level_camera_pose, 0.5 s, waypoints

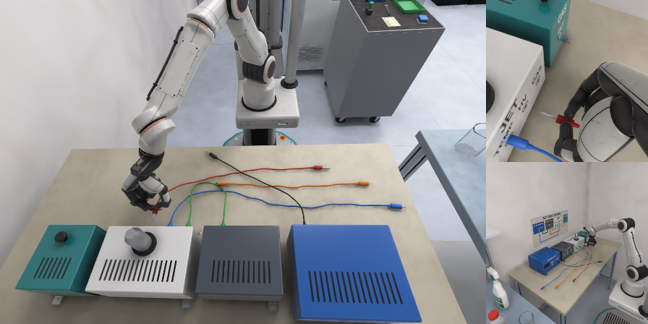R -314 661 303, 26 89 -37, -95 30 6, 0, tips 24 51 154, 26 80 156, 10 64 90, -14 60 80, -31 59 73. Base. Camera 1564, -5 81 58, 100 6 0
R422665326526589463405530506000t500500500i500500500m500500500r500500500l500500500 B500500500

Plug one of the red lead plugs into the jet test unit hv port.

R422667324528589463405531503000t502516492i503484491l501500501
